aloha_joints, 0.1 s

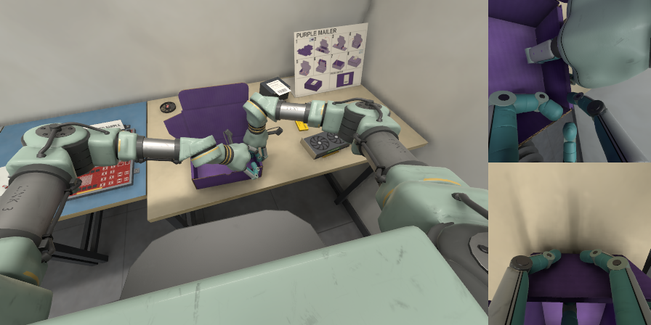R joints 70 30 -88 85 -136 97 56, 527 -159 26, 0 0 -100, -88 48 0, 24, tips 0 -24 147, 21 15 146, -8 5 145. L joints 78 15 -109 103 -144 32 42, 454 -147 89, 20 -72 -67, 39 -57 72, 12, tips 0 3 148, 16 -10 109, -17 -9 108. Torso joints 444. Base. Head -13 55. Camera 90 -16 629, 56 -12 -82, -22 -98 0
[1.358, 0.264, -1.901, 1.792, -2.513, 0.566, 0.739, 0.08, 0.000, 0.003, 0.148, 0.016, -0.010, 0.109, -0.017, -0.009, 0.108, 1.219, 0.515, -1.535, 1.483, -2.378, 1.687, 0.972, 0.17, 0.000, -0.024, 0.147, 0.021, 0.015, 0.146, -0.008, 0.005, 0.145, 0.444, 0.000, 0.000, 0.000, -0.221, 0.964]

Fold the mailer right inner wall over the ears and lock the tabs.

[1.351, 0.250, -1.935, 1.758, -2.477, 0.571, 0.731, 0.19, 0.000, -0.025, 0.128, 0.016, -0.009, 0.109, -0.017, -0.010, 0.108, 1.212, 0.510, -1.536, 1.467, -2.377, 1.680, 0.967, 0.28, 0.000, -0.038, 0.147, 0.025, 0.018, 0.146, -0.016, 0.009, 0.144, 0.443, 0.000, 0.000, 0.000, -0.219, 0.963]
